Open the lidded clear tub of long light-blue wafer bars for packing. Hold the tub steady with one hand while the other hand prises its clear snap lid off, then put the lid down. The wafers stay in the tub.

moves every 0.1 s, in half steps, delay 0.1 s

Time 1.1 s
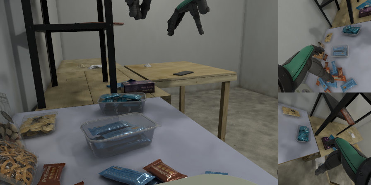C514 R543499461500600500412500548096t515488623i521606624m504606625r487607622l472604602e624454512 L515490355501600499587499451096t515512623i521394624m504394625r487393622l472396602e582496299

hold
R500506500 L500506500e497510503
R500520500e492528504 L498520499e490532511
R497538501499500497500e487552508 L497536501e483556518
R497552503e483564511 L497550503499500497500e483570519
R497560501e485566514 L497558501e485576520
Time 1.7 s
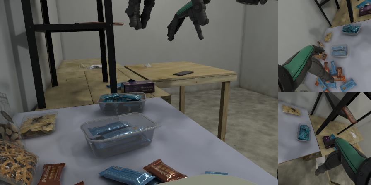C514 R542507461501600499412502548096t515488623i521606624m504606625r487607622l472604602e622464514 L514498355501600499587498451096t515512623i521394624m504394625r487393622l472396602e580507303

R498552499e485562512 L500552500e485572518
R500542500e483558511 L502542501e484562516
R502536501e486554510 L500536500e483556513
R503536499e486552510 L501536498e483556513
R501536498e484552509 L503538499e483558513
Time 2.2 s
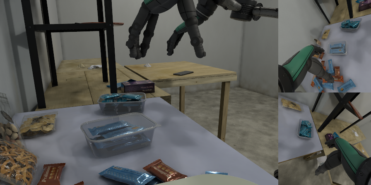C514 R542520461501600499412501548096t515488623i521606624m504606625r487607622l472604602e618480517 L514511355502600499587498451096t515512623i521394624m504394625r487393622l472396602e576524307

R501532498e484552509 L503534499e481556512
R503520499502500501500e484548509 L503522499e475546510
R504502499501500503500e490526505 L504504499501500503500e480526508
Le492508504
hold
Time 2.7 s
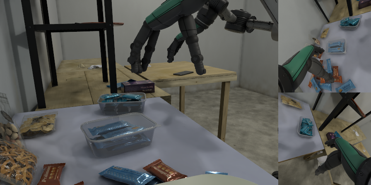C514 R542523461500600500412500548096t515488623i521606624m504606625r487607622l472604602e615489519 L514515355500600500587500451096t515512623i521394624m504394625r487393622l472396602e571534310

hold
hold
hold
Lt500503499i500496498m500499499
Lt499510495i500489494m500492496r500496498l500498499
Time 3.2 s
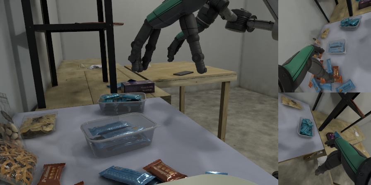C514 R543524461500600500412500548096t515488623i521606624m504606625r487607622l472604602e615488519 L515515355500600499587499451096t515513623i521394624m504394625r487393622l472396602e571534310

Lt499517491i500483490m500488493r500492495l499493495
R500500500 Lt501519487i500479485m500481487r500483489l499487490
Lt502514488i500484487m500487489r500482486l499486488
Lt500508492i500491491m500491492r500487490l498486486
Li500496495m500494495r500492494
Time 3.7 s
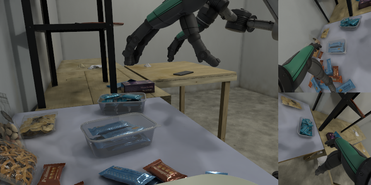C514 R543524461500600500412500548096t515488623i521606624m504606625r487607622l472604602e615488519 L515515355500600499587499451096t516535608i521372609m504374611r487373607l470379589e571534310

hold
Rt512494498i501507497m500509499r499507498l498504498 Lt500500499l500498498
Rt518485493i502515493m500522493r497523489l495510493 Lr500500499
Rt515481490i503511495m500525491r497525487l494507494
Rt508486492i503511494m500520491r498519488l495507494
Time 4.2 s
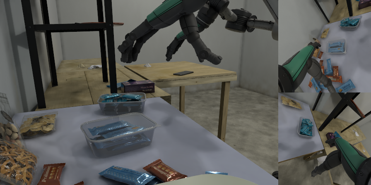C514 R543524461500600500412500548096t531474617i523617619m504627620r485627612l467612597e615488518 L515515355500600499587499451096t515536606i521370607m504369608r487369605l469375583e571534310

Ri502510493m500513494l495509491
Ri501510493m500509495l496511489
Ri501510493
Ri501510492
Ri501509492
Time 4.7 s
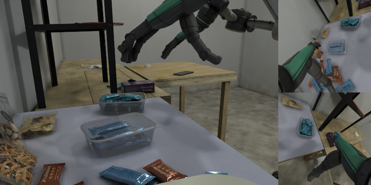C514 R543524461500600500412500548096t534470614i525629611m504642612r484636606l462623585e615488518 L515515355500600499587499451096t515536606i521370607m504369608r487369604l469375583e571534310

Ri501509491
Ri501509491
Ri501509491
Ri501508491
R501500496i501508491 L499500502
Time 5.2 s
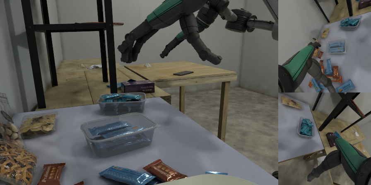C514 R543524461500600500412500548096t534470614i526638603m504642612r484636606l462623585e615488518 L515515355500600499587499451096t515536606i521370607m504369608r487369604l469375583e571534310

R500502475492504510500 L491510520500508500500e505488491
R501504449481508523500 L481520542500516500500e505478485
R501506437478510528500i500502497 L475526553500518500500
R499508434477510530500 L475528555500518500500
R499508434475510529500 L473528554502520501500
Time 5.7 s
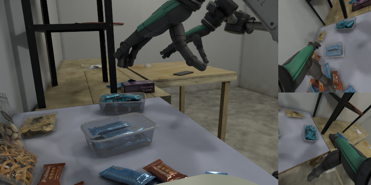C514 R542525448480597486416491554096t534470614i526642599m504642612r484636606l462623585e612492517 L510521365501600499581498441096t515536606i521370607m504369608r487369604l469375583e571529307

R501508435475510529500 L474528557502520501500
R501508435478512528500 L474528557502518501500
R499508434478512528500 L475528555501518503500e482476502
R499508434475510529500 L475528553501518503500e482474502
R499510434475510529500 L476530551502520501500
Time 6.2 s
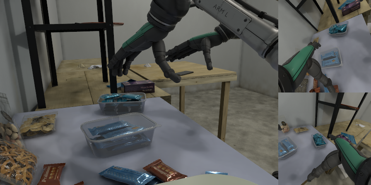C514 R541527429453583469426483565096t534470614i526641600m504642612r484636606l462623585e605498510 L503529380501600499569499428096t515536606i521370607m504369608r487369604l469375583e566521307

R498516438477510530500e466510457 L481532544502518501500
R495522441477510530500e468490453 L482536538502516501500
R492534451475512529500e468484451 L484540533502516501500e488482504
R486548461475512529500e470488447 L485542526503516503500e488508511
R482566473476510528500e469474436 L490548518503514503500e495518507
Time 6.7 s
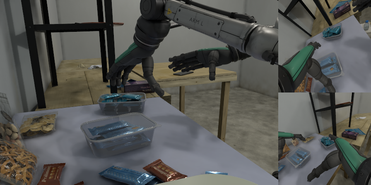C514 R538534415430558459439480577096t534470614i526641600m504642612r484636606l462623585e596497497 L499539390501600499556499417096t515536606i521370607m504369608r487369604l469375583e563514308

R479570480478510528500e470446416 L495550507502512501500e502512501
R486548491485506518500e481454434 L500534500500508500500e504510499
Re495478473 L501510498e502504501
hold
R501500503
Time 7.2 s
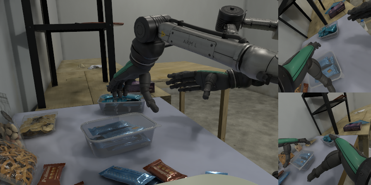C514 R535543412421544457445481581096t534470614i526641600m504642612r484636606l462623585e591489485 L498546390500600500551500414096t515536606i521370607m504369608r487369604l469375583e563516308

hold
R500496500 L500496500
Re499506504 Le496504499
R500496500e493516508 Le494510498
Re492526512 L500500500e492520499
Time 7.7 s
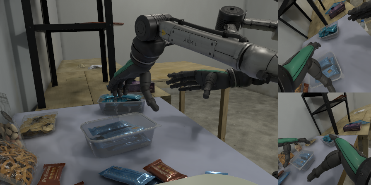C514 R535543412421544457445481581096t534470614i526641600m504642612r484636606l462623585e591491486 L498546390500600500551500414096t515536606i521370607m504369608r487369604l469375583e563517308

Re491528514 Le491526501
R501494498499500502500e491530514 L502492501e488534504
R503496499e488536515 Le487542506
Re488538515 Le485542506
Re487540514 L502500501e485538507
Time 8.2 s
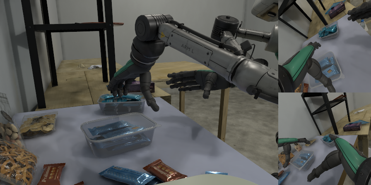C514 R535543412421544457445481581096t534470614i526641600m504642612r484636606l462623585e588500490 L498546391500600500552500414096t515536606i521370607m504369608r487369604l469375583e559527309

R500500500e487538513 L500500500e485534506
Re489532509 L500498500e487526506
Re490528505 Le490522505
R501498498 L500498500
R500502500e496512501 Le497508501
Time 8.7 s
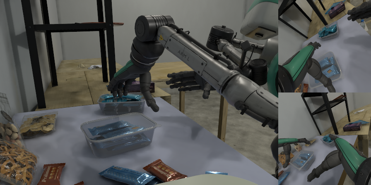C514 R535543412421544457445481581096t534470614i526642600m504642612r484636606l462623585e586507493 L498546391500600500551500414096t515536606i521370607m504369608r487369604l469375583e556534310

L503500499
hold
R500500500
L500502500
hold
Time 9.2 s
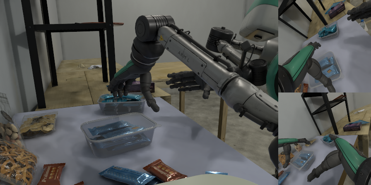C514 R535543412421544457445481581096t534470614i526642600m504642612r484636606l462623585e585508493 L498546391500600500551500414096t515536606i521370607m504369608r487369604l469375583e556535310

R488510492e492518493 L497508501
R465526477e481550483 L496520501
R449538465e475574474 L493528502
R444540461e479572469 L491528501
R447540463e485550465 L496526501500502500500
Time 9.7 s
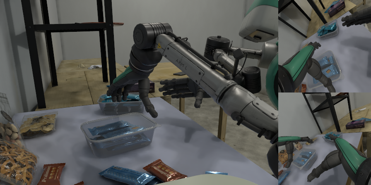C514 R525550406421544457445481581096t534470614i526642599m504642612r484636606l462623585e581521488 L497551391500600500551500414096t515536606i521370607m504369608r487369604l469375583e556538311

R449538465e488526462 L496526499
R450538468e490512461 L497526501
R453538471e491508459 L497526501
R456532474e493506464 L498524499
R461530478e495506466 L500524500
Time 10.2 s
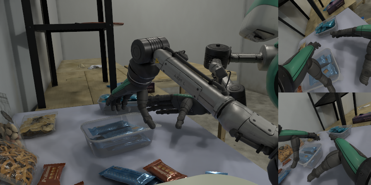C514 R512560397421544457445481581096t534470614i526642599m504642612r484636606l462623585e578525477 L496558391500600500551500414096t515536606i521370607m504369608r487369604l469375583e557543311

R471522486 L500516500
R487512494 L502508501
hold
Lt500500501
hold
Lt500496505i500506505m500506505r500505505l501504505
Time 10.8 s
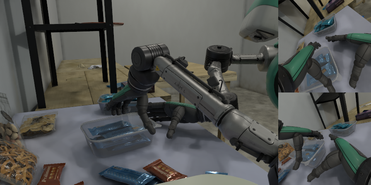C514 R508563395421544457445481581096t534470614i526642599m504642612r484636606l462623585e578526474 L496561391500600500551500414096t515537606i521370607m504369608r487369604l469375583e557545312

Lt500499501i500511510m500511510r500511509l502509510
Lt500500499i500511509m500512509r500512510l502509510
Li500512509m500512509r500512509l501511510
Li500514509m500512508r500512508l501511509
Lt500499501i500502501m500503502r500501500l500504503
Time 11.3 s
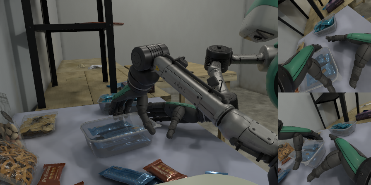C514 R508563395421543457445481581096t534470614i526642599m504642612r484636606l462623585e578526474 L496560391500600500551500414096t515537606i521383619m504386622r487385618l472390599e557545312

Lt500494505i500503500m500497497r500501500
Lt500492506i500503500m500498497l500498499
R496500499 Lt500490508i500504502m500501500l500502501
R491500495 Ll500502501
R486502493 Lr500502501
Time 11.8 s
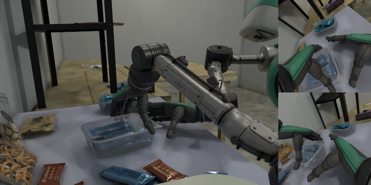C514 R507563395421543457445481581096t534470614i526642599m504642612r484636606l462623585e578526473 L496560391500600499551499414096t515534609i521385619m504387621r487385617l472394601e557544311

R484502492 Lt500493505
R484502492 Lr500503501
R484502492 Lt500494503
R484502492 Lt498498500i500507503m500502501r501505502
R484502492
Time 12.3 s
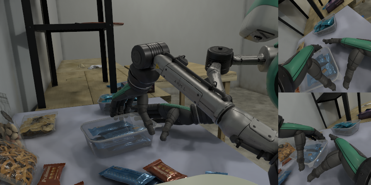C514 R503564392421543457445481581096t534470614i526642599m504642612r484636606l462623585e578527470 L496560391501600499551499414096t517529613i521381617m504385620r487383616l472394601e557544311

R486502493
R486500493 Lt498497502
R488500492
Li500504502
Rt499497498 L500506500
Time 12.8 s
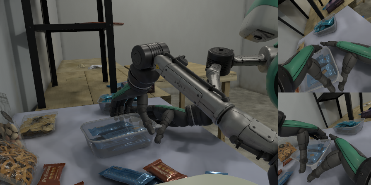C514 R500564391421544456445481581096t534469614i526642599m504642612r484636606l462623585e578528468 L496560391500600499551499414096t514533610i521384619m504387621r488385617l472394601e557544312

hold
Rt500497498
R498500499501500498500
Lt500498501i500504502
L501502498t500499500i500501500r500501501
L501500496t500500499i500499500m500499500r500499500l500499500
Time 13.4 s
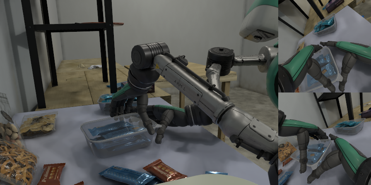C514 R500564391422544456444481581096t533467612i526642599m504642612r484636606l462623585e578528468 L496560391500600499551499414096t515533610i521384618m504387621r488385617l472394601e557544311

L502500494t500500499i500498499m500498499r500499499l500498499
L505500493t500501499i500498499m500498498r500498498l500498498
Lt500502498i500499498m500498498r500498498l500498498
R499500502 Lt500503497i500495495m500493494r500494495l500493495
Rt501499499 Li500490490m500486489r501492493l499487489
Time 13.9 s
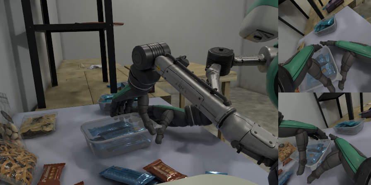C514 R499564391422544456444481581096t534467612i526642599m504642612r484636606l462623585e578528468 L497560390500600500551500414096t514535607i521380616m504383619r487380614l472391599e558547312

Rt501500499 Lt501501499m500485487r501490490l498488488
Rt500501500 Li500496496m500493494r500494495l498492491
Rt499502501 Lt501499501i500500501m500499500r500498498
Rt492503503 Lt500498502m500502503
Rt484504503 Li500501501m500502502
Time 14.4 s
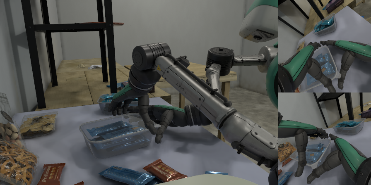C514 R499564391422544457445481581096t533468612i526642599m504642612r484636606l462623585e578528468 L497560390500600500551500414096t515536606i521371608m504370609r488371606l471379588e558547312

Rt486505503 Lt500495505i500506504m500505504r500505505l501506506
Rt499500500 Lt500490508i500511508m500510508r500511509l501511510
Rt509497499 Lt500488509i500512510m500512510r500512509l501512510
Rt506497499 Lt500492506i500509507m500512509r500513509l500507506
Rt505498499 Lt500494504i500506502m500502500r500502501l500496497
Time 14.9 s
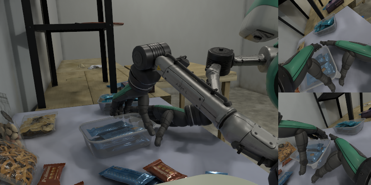C514 R499564391422544457445481581096t527470615i526642599m504642612r484636606l462623585e578528468 L497559390500600500551500414096t515529613i521379616m504380618r488380614l472393600e558547312

Rt504498498 Lt501474510i500517505m500506499r500506502
Rt502498499 Lt503449513i499527507m500512500r500510503
Rt498498499 Lt504441511i499532507m500516502r500509503
Rt493499499 Lt504441509i499536508m500520504r501509503l500501501
Rt491498498 Lt503438506i500537509m501521505l500504503
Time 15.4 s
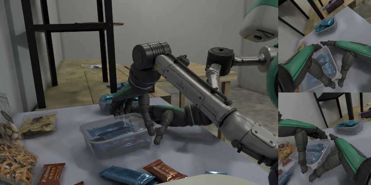C514 R500564391422544456444481581096t528470615i526643598m504642612r484636606l462624585e578528468 L497559390500600500551500414096t516524617i520382616m503383618r487381615l472388596e557546312

Rt496498499
Rt503499500
Rt506499499 Lt501441506i500539509
Rt505498499
Lt499442506m501522504r501511504
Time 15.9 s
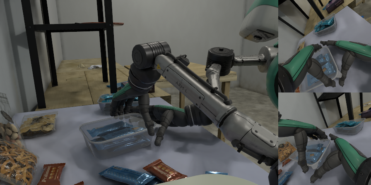C514 R499564391422544456445481581096t527469614i526643598m504642612r484636606l462624585e578528468 L497559390500600500551500414096t518522617i521381616m504382619r488381614l472391599e557546312

Rt500498499
Rt497495497
Rt496494496
Rt498496497 L499504504
Rt501498499 L495504507t498442506i500540509
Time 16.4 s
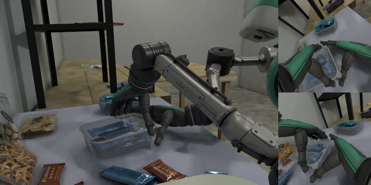C514 R499564391422544456445481581096t525468613i526643598m504642612r484636606l462624585e578528468 L497559390500600500551500414096t517522617i521381616m504382619r488381614l472391599e557546312

Rt503500500i500501498 L495504509
hold
hold
hold
Rt501504503m500482510r502485510 Lt498443506r501512504
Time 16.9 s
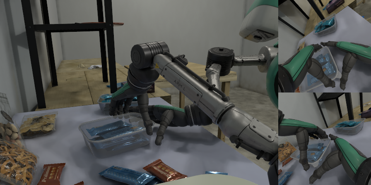C514 R499564391422544457445481581096t528468613i526642600m504642612r484636606l462624585e578528468 L496559391500600500551500414096t516522617i521381616m504382619r488381614l472391599e557544312

Rt502515508m500474514r503475514
Rt503524509m500473512r502474513
Rt503535506m500474507r501475508
Rt502537504i501507491m500480503r500482503
Rt500534505i501507490m501472503r501482502
